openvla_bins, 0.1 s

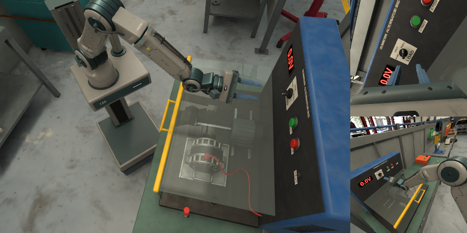R 283 -89 734, 98 19 -9, -13 88 46, 40. Camera 1795, -4 -51 -86

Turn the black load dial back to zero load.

131 128 128 130 131 126 94
